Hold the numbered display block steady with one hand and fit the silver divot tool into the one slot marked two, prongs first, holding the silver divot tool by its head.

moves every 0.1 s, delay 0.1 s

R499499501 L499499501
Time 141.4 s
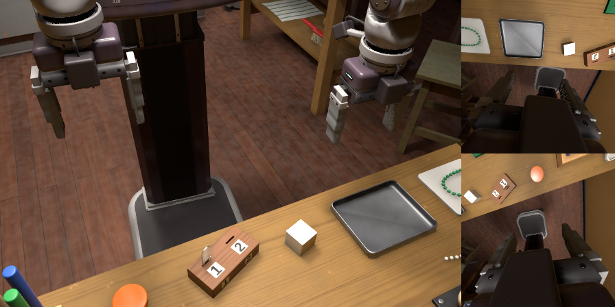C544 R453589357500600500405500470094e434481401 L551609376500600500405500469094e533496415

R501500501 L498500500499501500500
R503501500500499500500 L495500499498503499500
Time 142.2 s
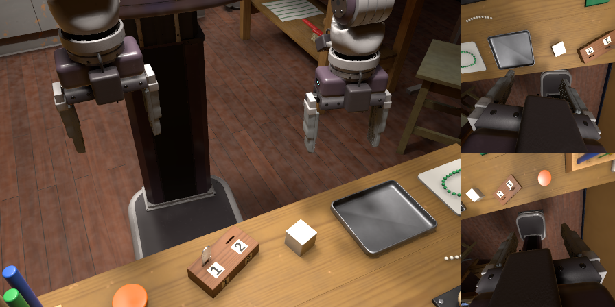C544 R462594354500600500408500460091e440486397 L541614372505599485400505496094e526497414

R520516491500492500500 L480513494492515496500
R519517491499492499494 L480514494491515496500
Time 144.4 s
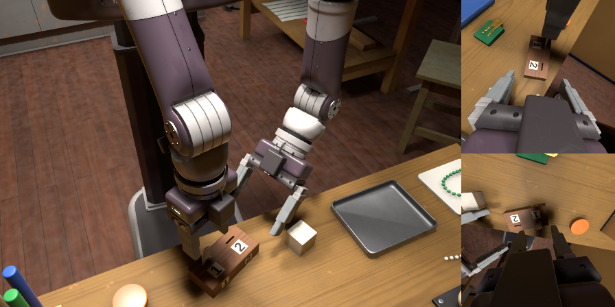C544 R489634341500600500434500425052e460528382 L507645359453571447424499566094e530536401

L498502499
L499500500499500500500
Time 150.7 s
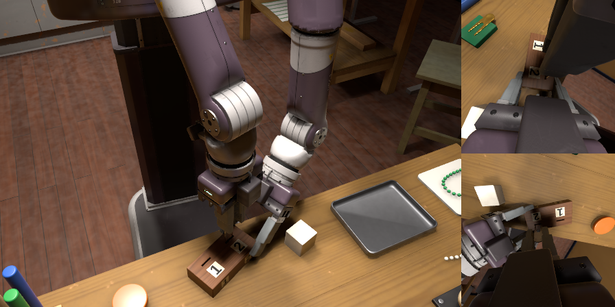C544 R498638353500600500434500425019e467529388 L502655353453571447425500566060e525547399

R500501502
R500502501
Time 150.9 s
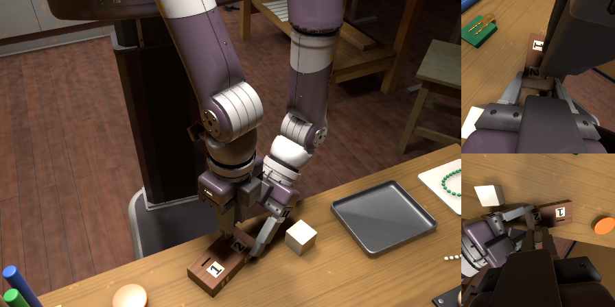C544 R498639353500600500434500425019e467529388 L502655353453571447425500566060e525547399

R499503501
R499504501
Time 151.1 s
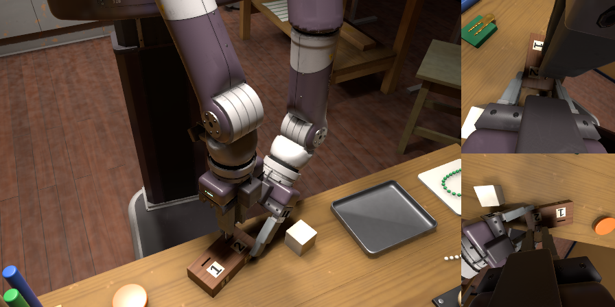C544 R499639353500600500434500425019e467530388 L502655353453571447425500566060e525547399

R499504501
R499504501
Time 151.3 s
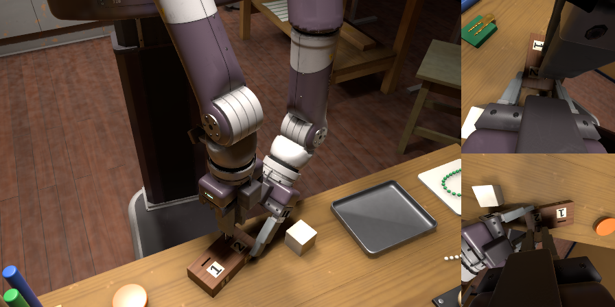C544 R498641353500600500434500425019e467531388 L502655353453571447425500566060e525547399

R499504501
R499504501
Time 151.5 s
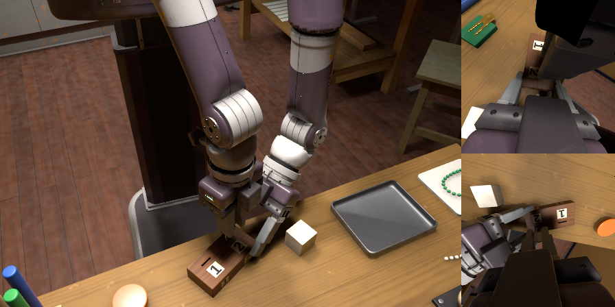C544 R498642353500600500434500425019e467532388 L502655353453571447425500566060e525547399

R499504501
R499505501
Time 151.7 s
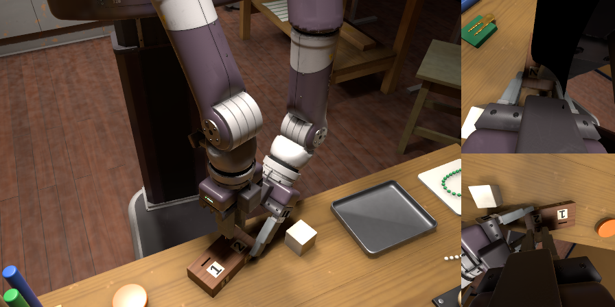C544 R498643353500600500434500425019e467533387 L502655353453571447425500566060e525547399

R499505501
R499504501
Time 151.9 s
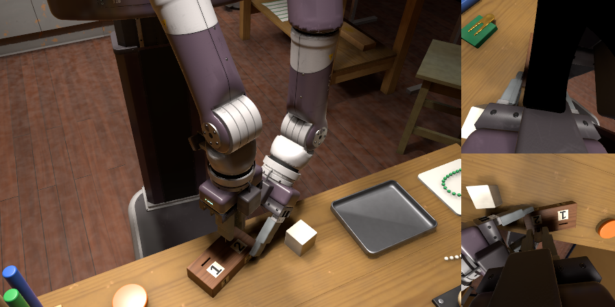C544 R498644353500600500434500425019e467534387 L502655353453571447425500566060e525547399

R499503501
R499503501
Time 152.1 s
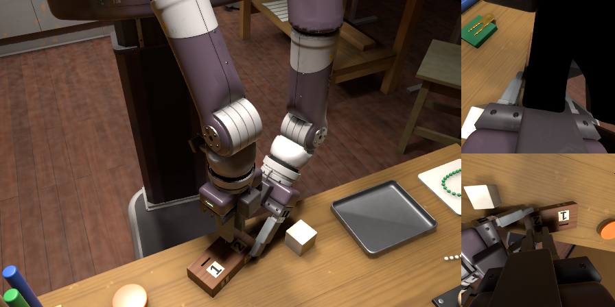C544 R498645353500600500434500425019e467535387 L502655353453571447425500566060e525547399

R499503501
hold
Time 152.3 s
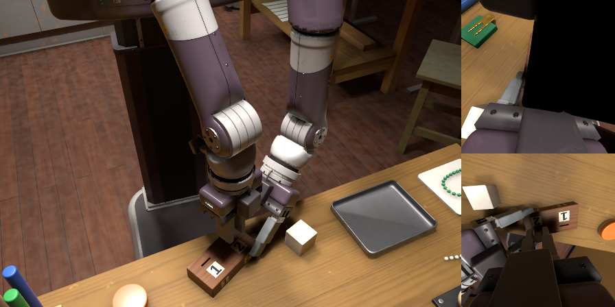C544 R498645353500600500434500425019e468536387 L502655353453571447425500566060e525547399

hold
R499499500
hold
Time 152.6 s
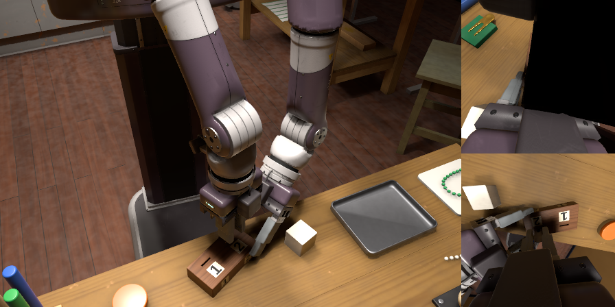C544 R498645353500600500434500425019e467536387 L502655353453571447425500566060e525547399

hold
hold
